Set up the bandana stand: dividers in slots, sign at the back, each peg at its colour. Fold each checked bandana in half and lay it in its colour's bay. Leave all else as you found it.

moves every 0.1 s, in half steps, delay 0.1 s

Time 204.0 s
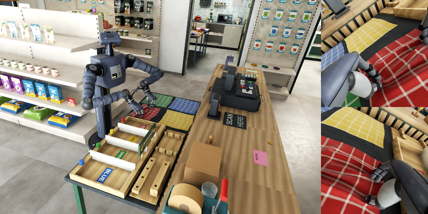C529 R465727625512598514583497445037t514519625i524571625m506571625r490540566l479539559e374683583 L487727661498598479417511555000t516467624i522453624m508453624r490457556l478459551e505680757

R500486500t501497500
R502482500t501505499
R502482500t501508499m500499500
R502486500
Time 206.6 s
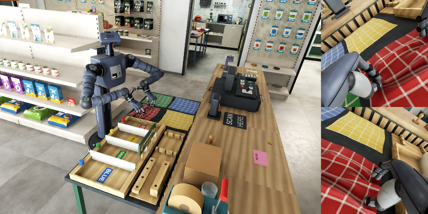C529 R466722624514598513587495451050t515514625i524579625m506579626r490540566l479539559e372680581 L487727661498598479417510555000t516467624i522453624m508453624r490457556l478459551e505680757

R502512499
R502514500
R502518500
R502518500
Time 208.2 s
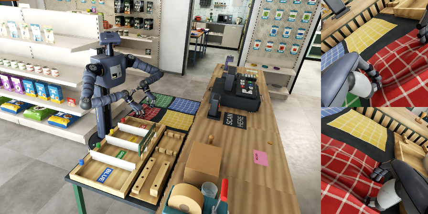C529 R466727624514598513587494452045t515515625i524575625m506574626r490540566l479539559e372682582 L487727661498598479417511555000t516467624i522453624m508453624r490457556l478459551e505680757

R508508494i500495500m500495500
R508508494i500495500m500495500
R510508494t500502500i500495500m500494500
R510508494499500498500i500495500m500495500
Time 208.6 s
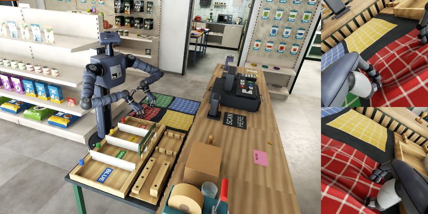C529 R467727624514598514587495452041t515512625i524569625m506568625r490540566l479539559e372682582 L487727661498598478417511555000t516467624i522453624m508453624r490457556l478459551e505680757

R508508492t500503499i500495500m500495500
R508508494t500503500i500495500m500494500
R508508494t500503500i500495500m500495500
R508508494t500504500i500495500m500494500
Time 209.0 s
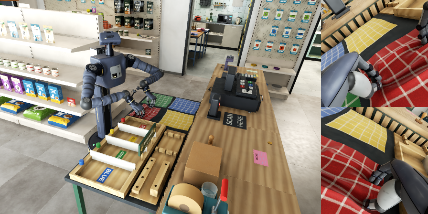C529 R468727623514598513588494452040t515507625i524563625m506561626r490540566l479539559e373682582 L487727661498598479417511555000t516467624i522453624m508453624r490457556l478459551e505680757

R508508494t500504500i500495500m500494500
R508508494499500498500t500503500i500495500m500494500
R508508494i500495500m500494500
R508508494t500504500i500494500m500494500
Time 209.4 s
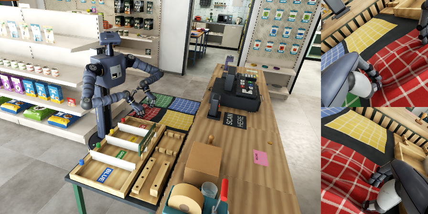C529 R469727622514598513588494452037t515504624i524557626m506554626r490540566l479539559e373682582 L487727661498598479417511555000t516467624i522453624m508453624r490457556l478459551e505680757

R507508496i500494500m500494500
Ri500494499m500495499
Ri500494498
Rt500515500i499496499m499495498r500500499
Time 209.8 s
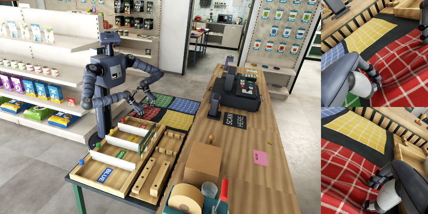C529 R470727622515598513588493452029t516505624i524550625m507548626r490540566l479539559e373682582 L487727661498598479417511555000t516467624i522453624m508453624r490457556l478459551e505680757

Rt501523498i498494498m499492496r500500497l500500498
Rt501530496i497491496m498490494l501500497
Rt501528496i497490496m499493496r500500497
Rt501517496m499497498r500500497l501501497
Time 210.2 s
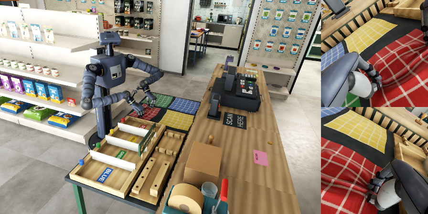C529 R470727622515598513588493452000t516526623i522541622m505539621r490540563l479539557e373683582 L487727661498598479417511555000t516467624i522453624m508453624r490457556l478459551e505680757

Rt501515496i498496498r500500497
Rt501516496r500500497l500500498
Rt501516496r500500497l500500498
Rt501517496l500500498
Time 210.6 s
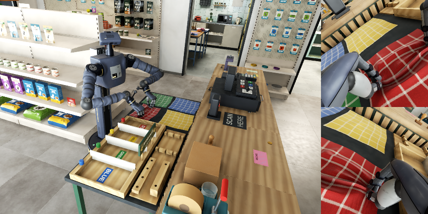C529 R470727622515598513588493452000t516527623i522542623m506541622r490540560l479540554e373683582 L487727661498598479417511555000t516467624i522453624m508453624r490457556l478459551e505680757

Rr500501498l500501498
Rr500501498
Rl500501499
R503502497r499501499l500501499 L502510500
R503498497 L502506500
R502492499r499501499e503490497 L502500500
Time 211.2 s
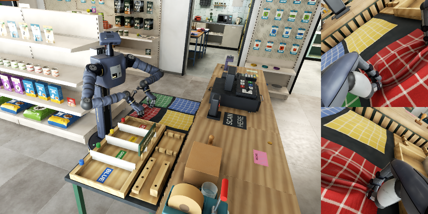C529 R470727622515598513588493452000t517528623i522543623m506542622r490541557l478541551e373683582 L487727661498598479417510555000t516467624i522453624m508453624r490457556l478459551e505680757

R502486500r500502499 L502494500
R500482500t500509498i499497499m499498499 L502486500
R500478500t499504499i500499500m499500500 L500478500
R500474500 L500474500
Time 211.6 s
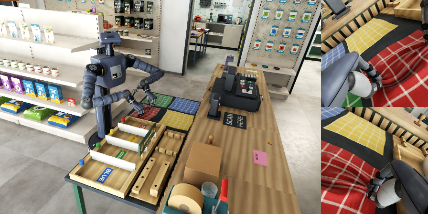C529 R470724622515598513587493452000t517528623i522543623m506542623r490543556l478542551e374681582 L488725661498598479417510555000t516467624i522453625m508453624r490457556l478459551e506679757

R500472500 L500472500500498500500
R500468500 L500468500
R500462500500500502500 L500462500501498502500
R500456500501498502500 L500456500503496503500e511474486
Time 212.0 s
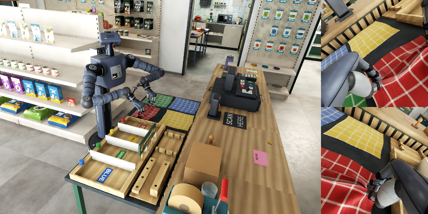C529 R470718622515598513587493452000t516529623i523543623m505543623r490543556l478542551e374679581 L488718661498598479417510554000t516467624i522453625m508453624r490457556l478459551e507677756

R500452500501498502500 L500452500503496503500
R500450498501498502500 L500450500501496502500
R500450500501498502500 L500450500501496504500
R500452502501498504500e514468493 L500450500503496505500
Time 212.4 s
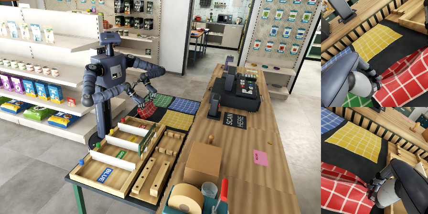C529 R470707622513598514588495453000t516529623i523543623m505543623r490543556l478542551e376674579 L488708661496598481415507552000t516467624i522453625m508453624r490457556l478459551e509672754

R500450500 L500450500503496503500
R500450498501500502500 L500450498503494503500
R500450500503498503500 L500450498501494504500
R500452500 L500452500501496504500
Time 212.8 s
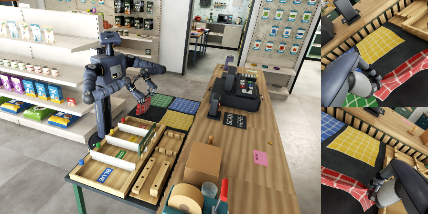C529 R470697622511598515589497454000t516529623i523543623m505543623r490543556l478542551e379668578 L488697661494598482413504549000t516467624i522453625m508453624r490457556l478459551e510667750

R502452500501498502500 L500452500503496503500e508472485
R502456500 L500456500503496503500e506470483
R500462500501500502500 L500462500e505476489
R498474500 L500474500501498502500
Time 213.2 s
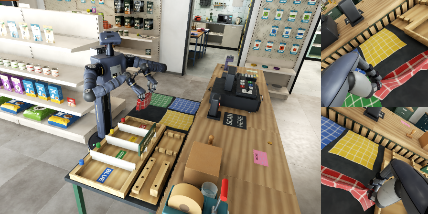C529 R470687622509598516589499455000t516529623i523543623m505543623r490543556l478542551e381663578 L488687661492598484411501546000t516467624i522453625m508453624r490457556l478459551e511662747

R500482500 L502482500
hold
L500498500
hold
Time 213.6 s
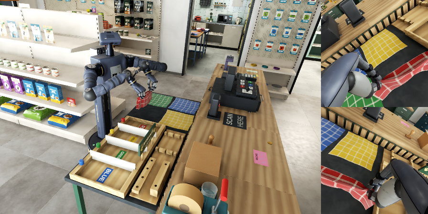C529 R470684622509598517589500454000t516529623i523543623m505543623r490543556l478542551e382661577 L488684661492598484411500546000t516467624i522453625m508453624r490457556l478459551e512659746

hold
hold
hold
R498498501
hold
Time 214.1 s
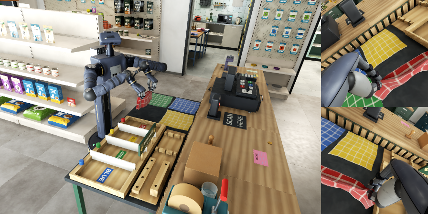C529 R470684622509598517589500454000t516529623i523543623m505543623r490543556l478542551e382661577 L488684661492598484411500546000t516467624i522453625m508453624r490457556l478459551e512659746

hold
hold
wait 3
L500500500 B500500498
B500500490
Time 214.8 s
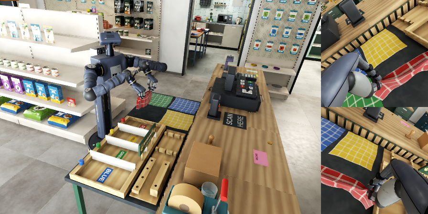C529 R470684622509598517589500454000t516529623i523543623m505543623r490543556l478542551e382661577 L488684661492598484411500546000t516467624i522453625m508453624r490457556l478459551e512659746

B500500476
L499500498 B500500461
R497500497 B500500448
R497500497 L497500497 B500500438
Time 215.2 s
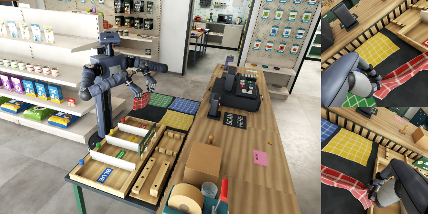C529 R462684615510598516585500447000t516529623i523543623m505543623r490543556l478542551e374661578 L483684653490598485415500553000t516467624i522453625m508453624r490457556l478459551e514659738

B500500430
R498500500 L498500500 B500500426
B500500426
B500500428
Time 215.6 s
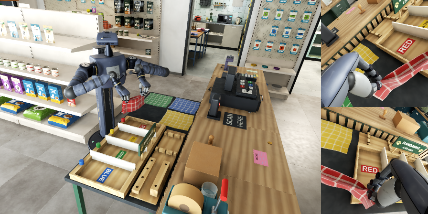C529 R440684600513598513572500431000t516529623i523543623m505543623r490543556l478542551e347661582 L469684633487598487428500569000t516467624i522453625m508453624r490457556l478459551e516659711

B500500433
B500500441
B500500453
B500500467
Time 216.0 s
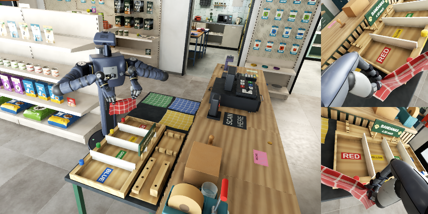C529 R418684591515598511558500418000t515529623i523543623m505543623r490543556l478542551e322661592 L452684618485598490442500582000t515467624i522453625m508453624r490457556l478459551e513659684

R504500501 B500500481
L503500503
R503500503
hold
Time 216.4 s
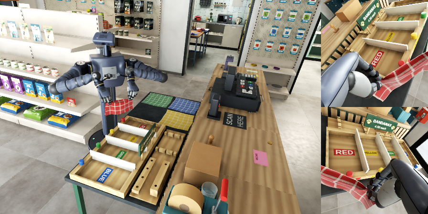C529 R412684590516598510554500416000t515529623i523543623m505543623r490543556l478542551e314661596 L447684615485598490446500584000t515467624i522453625m508453624r490457556l478459551e511659675

L502498500
hold
L500500500
hold
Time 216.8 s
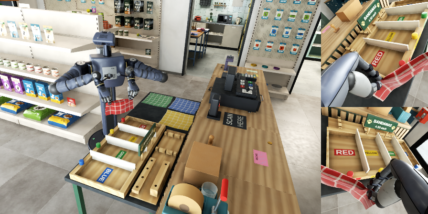C529 R412684590516598510554500416000t515529623i523543623m505543623r490543556l478542551e314661596 L448684615485598490446500584000t515467624i522453625m508453624r490457556l478459551e511659676

hold
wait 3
R504498501500502500500 L507498497500502500500
R508496500500506500500 L514494493500506500500
R518494500500512498500 L528492486500512498500
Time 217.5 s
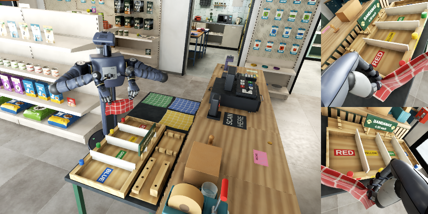C529 R413684590516598510553500415000t515529623i523543623m505543623r490543556l478542551e315661596 L448684614485598491447500585000t515467624i522453625m508453624r490457556l478459551e511659676

R526492502500516498500 L538490480500516498500
R532488503500520498500 L547488474500520498500
R534486504500524498500 L552488469500522498500
R538486505502524499500 L555486468500524498500
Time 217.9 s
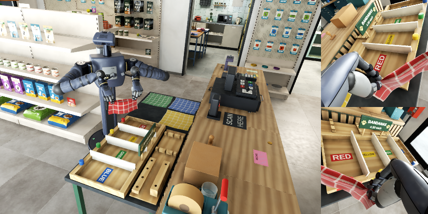C529 R418682591518598508542500409000t515529623i523543623m505543623r490543556l478542551e322660594 L457682610485599493458500591000t515467624i522453625m508453624r490457556l478459551e515658682

R538488505501524496500 L554486470500524498500
R538490503501524496500 L552488469500524498500
R538492503500524498500 L549490466500526498500
R540494505500524498500 L547494466499526498500
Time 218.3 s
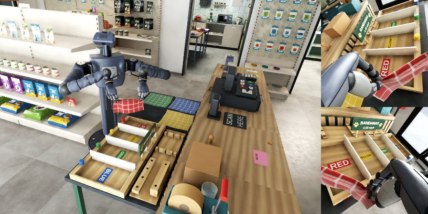C529 R427679591522597506525500403000t515529623i523543623m505543623r490543556l478542551e334659592 L468679603486599497475499597000t515466624i522453625m508453624r490457556l478459551e518657688

R540496505500526498500e558486499 L547500466499524498500
R540500505500526498500e555476501 L545502465499524498500e500496500
R540502503499524498500e554470505 L543502465500526498500
R540504503499524498500e552466506 L541502465500526498500
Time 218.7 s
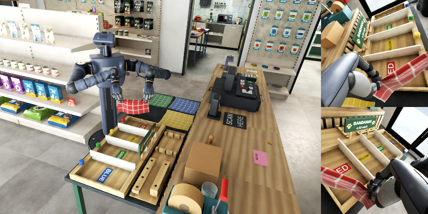C529 R435679592524597502506500400000t515529623i523543623m505543623r490543556l478542551e347656592 L479679596487599499494500600000t515466624i522453625m508453624r490457556l478459551e518657689

R540506503500526498500e552462506 L541506466499524498500
R540506503500526498500e553462509 L541506466499524498500
R542502504500524498500e556464515 L539502464499526498500e493500488
R544500506499524498500e557462518 L537498464499526498500e486496472
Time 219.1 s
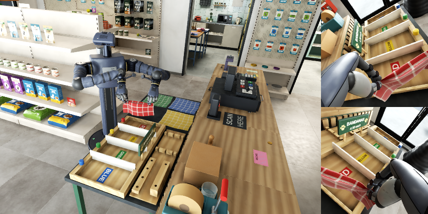C529 R444680593525597497488500401000t515529623i523543623m505543623r490543556l478542551e358649594 L487680589488599502512500599000t515466624i522453625m508453624r490457556l478459551e517658686

R542506506499524498500e560466522 L536506467500524498500
R540506503499522498500e554466523 L532508470500522498500
R534510502500518498500e544474521 L529512474499518498500
R526516502500514498500e531480516 L521516482499514498500
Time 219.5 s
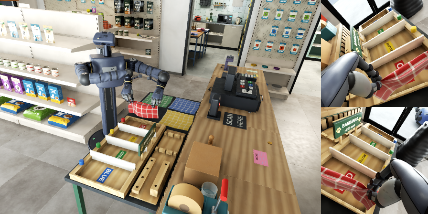C529 R453681593525596492471500404000t515529623i523543623m505543623r490543556l478542551e370641598 L495681582489599504529499596000t515466624i522453625m508453624r490457556l478459551e513657679

R516524502500508500500e520486511 L511524490499508498500
R506530501500504500500e513494507 L503530495
R502534500 L502534499
R498534500 L502534500500500500500
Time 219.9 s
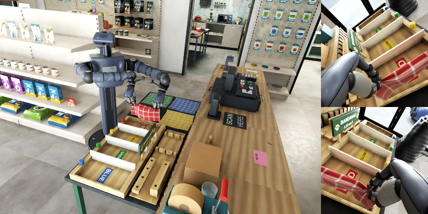C529 R456687594525596490465500406000t515529623i523543623m505543623r490543556l478542551e375638601 L497687580491600503534500594000t515466624i522453624m508453624r490457556l478459551e511658676

R498534500 L500534500
R500530500 L498530500
R500526500 L498524500
R500518500 L500518502
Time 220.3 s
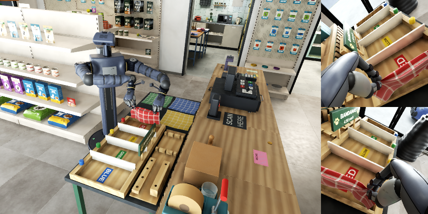C529 R456694594525596491466500406000t515529623i523543623m505543623r490543556l478542551e376642601 L497694580491599504534500594000t515466624i522453624m508453624r490457556l478459551e511662677

R498512500 L500512502
L500506500
hold
hold
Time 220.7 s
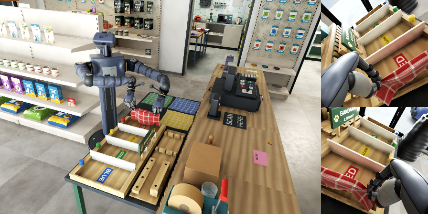C529 R456696593525596491466500406000t515529623i523543623m505543623r490543556l478542551e376644601 L497696580491599503534500594000t515466624i522453624m508453624r490457556l478459551e511663678

hold
hold
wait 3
R500504500 L500502500
R500508500 L500506500
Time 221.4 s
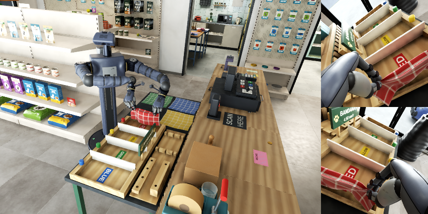C529 R456696593525596491466500406000t515529623i523543623m505543623r490543556l478542551e376644601 L497696580491599503534500594000t515466624i522453624m508453624r490457556l478459551e511663677

R499514498 L499514498
R497518495 L497518495
R496520491498500501500 L496520491498500501500
R495520488496500501500 L495520486496500501500
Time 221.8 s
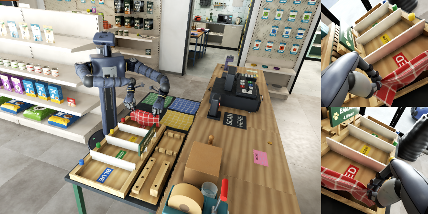C529 R456699593525596490466500406000t515529623i523543623m505543623r490543556l478542551e375645601 L497699579490599503534500594000t515466624i522453624m508453624r490457556l478459551e511665677

R493518484493500503500 L493518484493500503500
R494518482493500503500 L492518482493500503500
R494518482493500503500 L492518482493500503500
R492518482493500503500e499502498 L494518482491500502500
